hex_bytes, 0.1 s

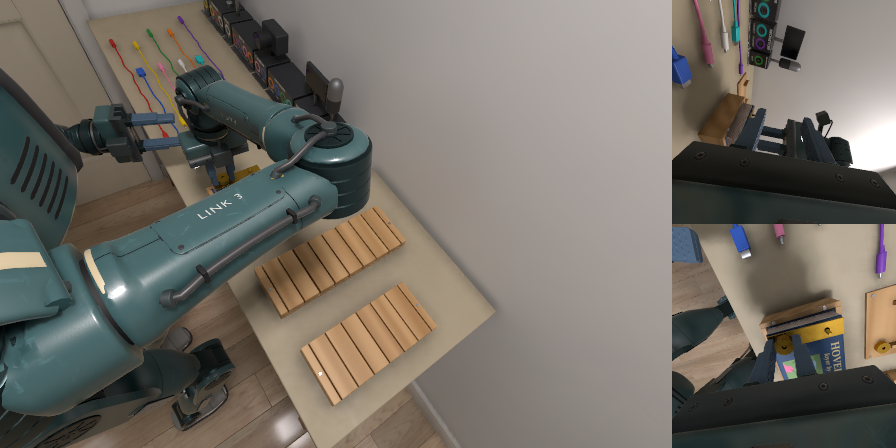R -160 573 448, 0 100 -1, 86 0 51, 24. L -265 530 521, 97 -2 25, -3 -100 4, 50. Base. Camera 665, 12 85 52, 99 -14 0

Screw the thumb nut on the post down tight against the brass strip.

8008008007FD7F77FED778008008008008008008CC800800800
